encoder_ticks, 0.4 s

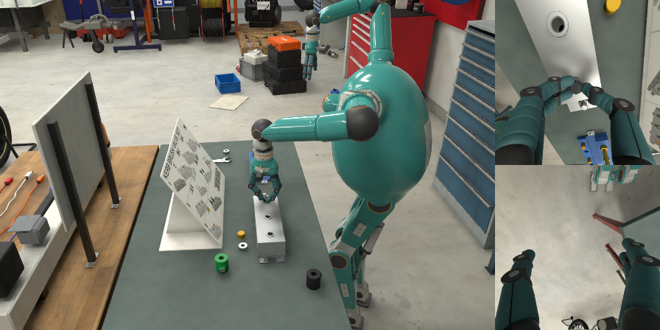R joints 5 140 18 117 -41 76 123, 324 -298 257, 0 0 -100, 0 100 0, 126, tips 0 -75 146, 12 74 147, -12 74 147. L joints 102 126 -107 122 -83 75 20, 256 509 80, -2 2 -100, 99 12 -1, 10, tips 0 14 145, 12 -13 145, -12 -14 146. Torso joints 477. Base. Camera -147 1553 830, 35 -80 -49, -92 -38 -4
2110,3645,2249,3384,1585,2910,3446,126,0,-75,146,12,74,147,-12,74,147,3212,3482,827,3442,1109,2901,2281,10,0,14,145,12,-13,145,-12,-14,146,477,0,0,2048

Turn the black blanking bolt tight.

2107,3645,2249,3384,1585,2909,3445,126,0,-75,146,12,74,147,-12,74,147,3214,3491,824,3458,1096,2891,1698,0,0,4,141,12,-8,144,-12,-7,143,478,0,0,2048
